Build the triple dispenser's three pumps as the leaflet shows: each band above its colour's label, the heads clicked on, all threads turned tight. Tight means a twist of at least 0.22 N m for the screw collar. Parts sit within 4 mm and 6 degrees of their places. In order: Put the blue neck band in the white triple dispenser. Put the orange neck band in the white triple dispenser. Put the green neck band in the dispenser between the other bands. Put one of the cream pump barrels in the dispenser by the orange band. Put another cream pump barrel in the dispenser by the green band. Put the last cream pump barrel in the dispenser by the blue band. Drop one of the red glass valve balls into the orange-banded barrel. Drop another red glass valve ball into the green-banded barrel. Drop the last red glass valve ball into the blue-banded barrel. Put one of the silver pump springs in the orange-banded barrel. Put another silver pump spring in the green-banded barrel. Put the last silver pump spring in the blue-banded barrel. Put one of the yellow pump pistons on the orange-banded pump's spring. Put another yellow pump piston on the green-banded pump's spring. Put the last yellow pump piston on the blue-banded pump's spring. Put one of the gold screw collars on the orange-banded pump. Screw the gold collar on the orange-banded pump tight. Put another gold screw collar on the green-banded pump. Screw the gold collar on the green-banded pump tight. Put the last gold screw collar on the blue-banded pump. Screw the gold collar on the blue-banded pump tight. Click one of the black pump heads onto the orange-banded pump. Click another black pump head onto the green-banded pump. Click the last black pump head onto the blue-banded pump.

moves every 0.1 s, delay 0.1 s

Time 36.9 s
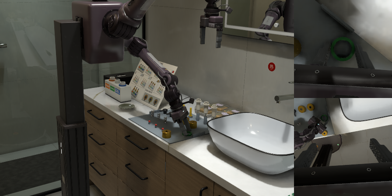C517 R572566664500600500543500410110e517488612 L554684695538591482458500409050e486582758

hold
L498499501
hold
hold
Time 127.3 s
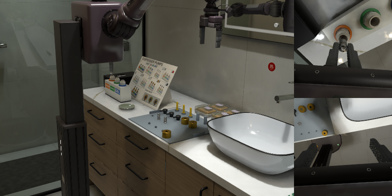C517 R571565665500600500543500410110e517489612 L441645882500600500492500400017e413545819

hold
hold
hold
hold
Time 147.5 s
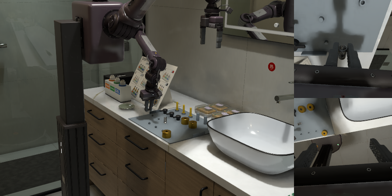C517 R572566664500600500543500410110e517488612 L501671757491598518412500453017e475557798

L482488538488490492500
L483488538488490491500
L483488538488490491500
L483488538488490491500e426492520
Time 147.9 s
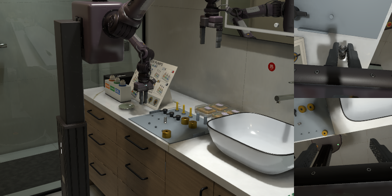C517 R572565665500600500543500410110e517489612 L494666774502600498420501440017e445550816

L484488539489490491500e428496511
L484488540490489490500e435494503
L484487539490489490500
L484487539490490489500
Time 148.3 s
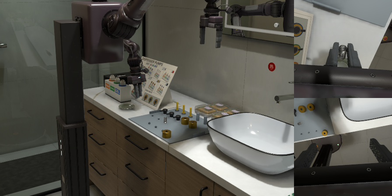C517 R571565665500600500543500410110e517489612 L489661789516598484430500429017e421548819

L484487540491490488500
L484486541492490489500
L484485543492490489500
L483484543493490489500
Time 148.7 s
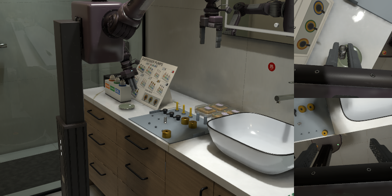C517 R571565665500600500543500410110e517489612 L481655810538589474443500418017e396544814

L482483543493490488500
L482482541493490487500
L482482537494490487500
L484482532494490487500e487502491
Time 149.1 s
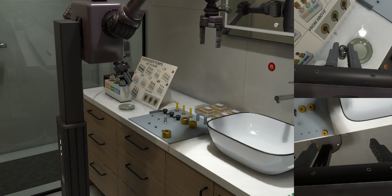C517 R571565665500600500543500410110e517489612 L475648827555579472455500411017e389543811

L485482527495490486500
L486481525496489486500
L484483524496489486500e493499495
L481485528496489485500e500502499
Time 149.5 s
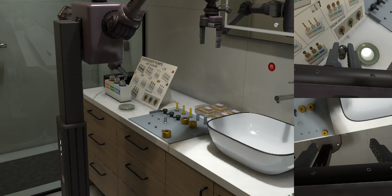C517 R571565665500600500543500410110e517489612 L468640841574563476469500405017e382543806

L478489532497490487500e504506503
L482494528500492492500e517505511
L490496515501496495500e528501518
L494497507500498497500e533506518
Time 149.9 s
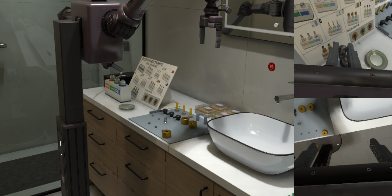C517 R571565665500600500543500410110e518489612 L459636855587548486484501401017e388544810

L495496508501498497500e534512516
L497494502500499496500e531519513
L498494500498499495500e522521506
L496495502499498495500e513522502
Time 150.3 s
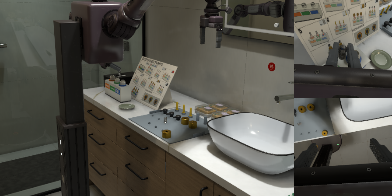C517 R572565665500600500543500410110e518488612 L457635858589544487486501401017e400551815

L496497503499499496500e505522498
L496497505499499496500e499522494
L494498506500498497500e495519493
L494499505500498497500e493516491
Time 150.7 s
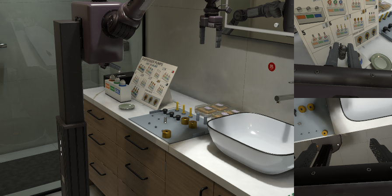C517 R571565665500600500543500410110e517489612 L455635861591539488488500401017e401558814

L494498506500498497500e493519491
L494498507500498497500e494521490
L493498507500497497500e496519490
L495498503
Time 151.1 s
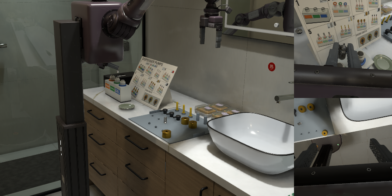C517 R571565665500600500543500410110e518489612 L453634864593535491490500400017e397566810

L499498500
hold
hold
hold
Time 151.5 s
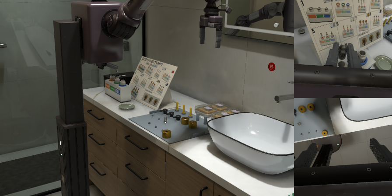C517 R571565665500600500543500410110e518489612 L451634865594534492492500400017e397569809

hold
L500498497
hold
hold
L500498498
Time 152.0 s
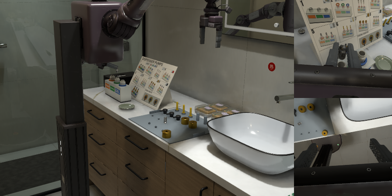C517 R571565665500600500543500410110e518489612 L452634865594534493492500400017e397568809

hold
hold
L500508498
L500517498e505529489
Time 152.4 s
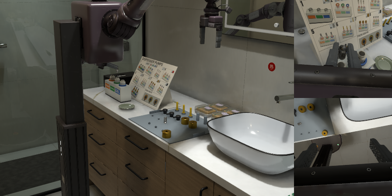C517 R571565665500600500543500410110e518489612 L452634865594534493492500400017e397570808

L499520498e504527488
L498516499e503518491
L499509498e502509495
Le502502499
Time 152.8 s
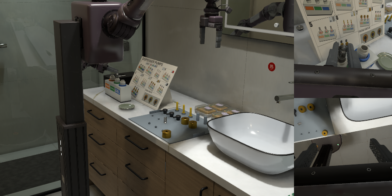C517 R571565665500600500543500410110e517489612 L452642865594534492492500400017e398578804

hold
hold
L499505499
L499510499
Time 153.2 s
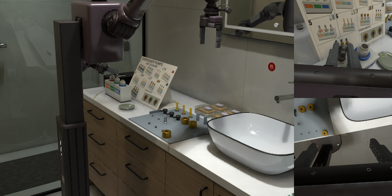C517 R571565665500600500543500410110e518489612 L452643865594534492492500400017e399580803

L499512498
L500511499
L500507499
hold
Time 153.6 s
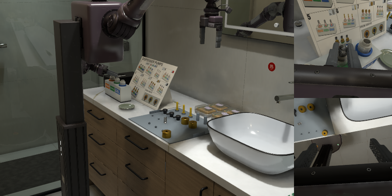C517 R571565665500600500543500410110e518489612 L452649864594534492492500400017e401584801

hold
hold
L499499498500500500513
hold
hold
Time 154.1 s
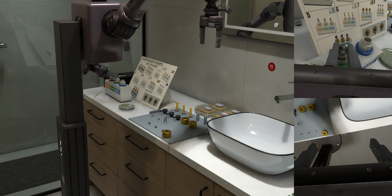C517 R571565665500600500543500410110e518489612 L451649864594534492492500400022e401584801

hold
hold
L500498499
L501493499501500501500
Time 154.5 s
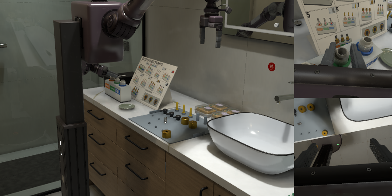C517 R571565665500600500543500410110e518489612 L451649864594534492492500400030e401584801

L502484498501500503500e489473514
L506481493501501503506e485452522
L507489485500500504500e488441523
L507496481500499506500
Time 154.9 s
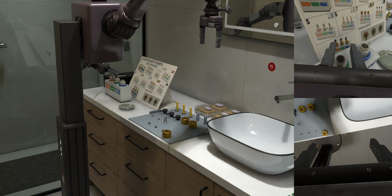C517 R571565665500600500543500410110e518489612 L454644863592538492491500400030e397572807

L509499477500499507500
L516502470500500508500
L521505464501501509500
L524506459501501510500
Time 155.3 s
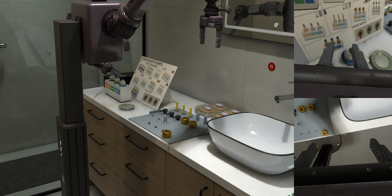C517 R572565665500600500543500410110e518488612 L461645850587549494493500400036e393545813

L526506455500500512500
L527505453500500512500
L527506452501501512500
L527506453501501512500
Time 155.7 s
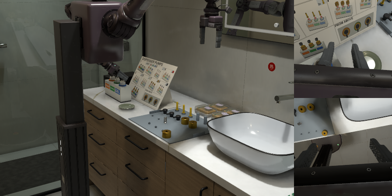C517 R571565665500600500543500410110e518488612 L471647833578562495493500400036e392536812

L527506454500500512500
L527506454500500512500
L526506454500500512500
L526506454500500512500
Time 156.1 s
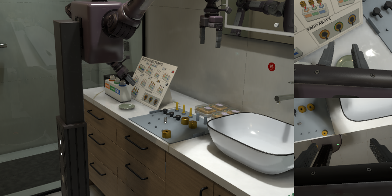C517 R571565665500600500543500410110e518488612 L483651813565575495493500400036e393536812

L526506455501500511500
L526506454501500512500
L526506454501500512500
L526506455501500512500
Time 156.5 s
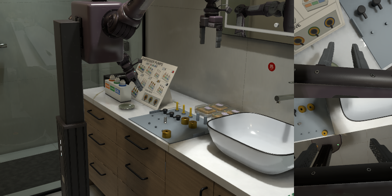C517 R571565665500600500543500410110e517488612 L496654790549587496493500400036e400555814

L525506455500500512500
L525506455500500512500
L525506455501500512500
L525506455501501512500e569539482
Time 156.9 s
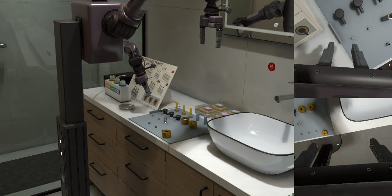C517 R572565665500600500543500410110e517488612 L507656773535594497493499400036e414572812

L525506454501501512500e573529477
L525508455501500512500e573520471
L523513455501500512500e573507469
L521518458501500512500e570495468
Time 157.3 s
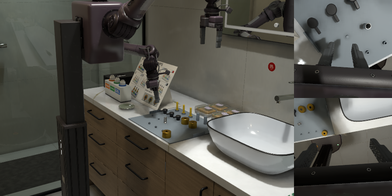C517 R572566664500600500543500410110e517489612 L520661750516599499492500400036e452586798

L520522462501500512500e564489465
L515520471500500509500e549489469
L509515481500500506500e532491476
L504508491500500503500e517495486
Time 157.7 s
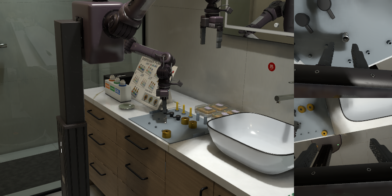C517 R572566664500600500543500410110e517488612 L527670737501600500493500400036e473582785

hold
hold
hold
hold
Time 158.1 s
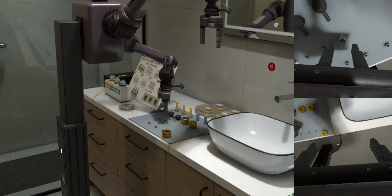C517 R572565664500600500543500410110e517489612 L527671737500600500492500400036e474581784

hold
L499500500
L498501501
hold
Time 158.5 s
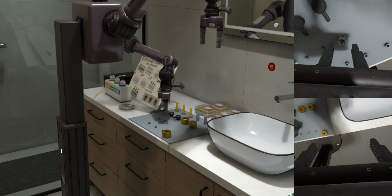C517 R572566664500600500543500410110e517489612 L527671737500600500492500400036e474582784

hold
hold
hold
L498507501
L498515502
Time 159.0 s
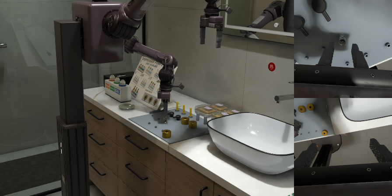C517 R572566664500600500543500410110e517489612 L527672737500600500492500400036e474582784

L497516502
L499514501500500500479
L499511500
L498507500
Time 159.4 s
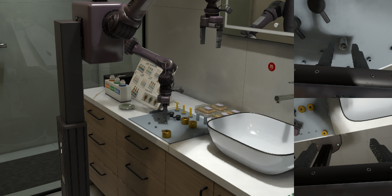C517 R572566664500600500543500410110e517489612 L527679737500600500492500400036e474584782

L498503501
hold
hold
hold
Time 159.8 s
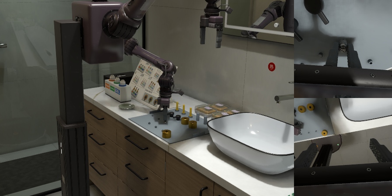C517 R572566664500600500543500410110e517489612 L527680737500600500492500400017e473584782

hold
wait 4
L498488502
L496478504
L490476514
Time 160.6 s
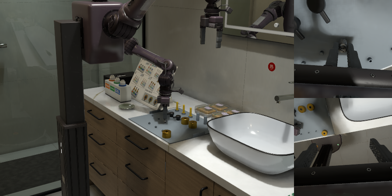C517 R572566664500600500543500410110e517489612 L526675738500600500492500400017e473583784

L482478526e487485527
L476481536e481478535
L472484542e477474537
L470485544e471476535
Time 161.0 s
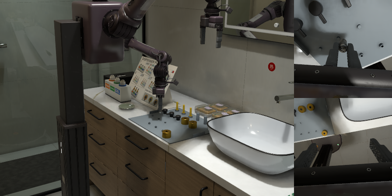C517 R572565664500600500543500410110e517488612 L519668750500600500492500400017e467577795

L470485544
L470485544
L471485544
L471485544
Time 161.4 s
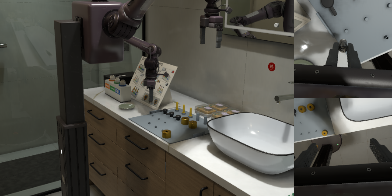C517 R572565664500600500543500410110e517489612 L505660773500600500492500400017e447566812

L471485544
L471485544
L472486544
L471485544
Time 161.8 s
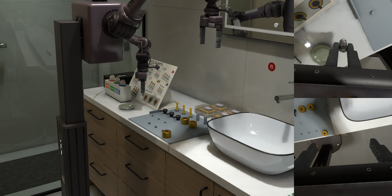C517 R572565665500600500543500410110e517489612 L492654793500600500492500400017e428558818

L471485543
L471485543
L471485543
L471486544
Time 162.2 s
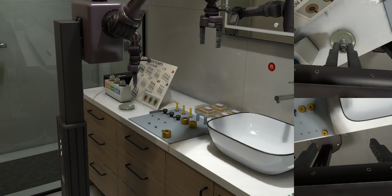C517 R571565665500600500543500410110e517489612 L480647812500600500492500400017e412550818

L471487544
L471489544
L471492544
L471494543
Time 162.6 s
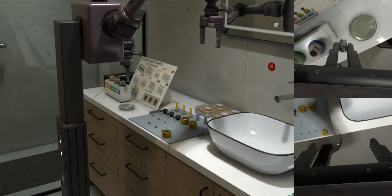C517 R571565665500600500543500410110e517489612 L467643833500600500492500400017e401545816

L473496541
L479498531
L485499521
L493499510
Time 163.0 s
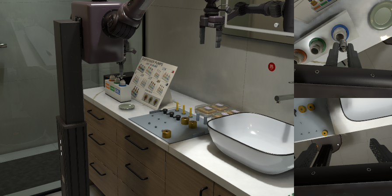C517 R571565665500600500543500410110e517489612 L458642848500600500492500400017e398544815

hold
hold
hold
hold
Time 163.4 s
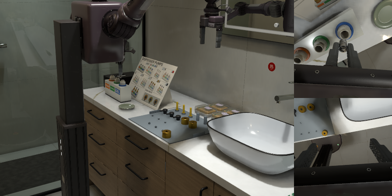C517 R572565665500600500543500410110e517489612 L458642848500600500492500400017e398544815

L499499499
L499499498
hold
L500498497
hold
L500499499
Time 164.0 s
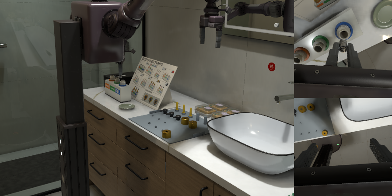C517 R571565665500600500543500410110e517489612 L458642848500600500492500400017e398543815

hold
L502502498
L507508498
L509509498
hold
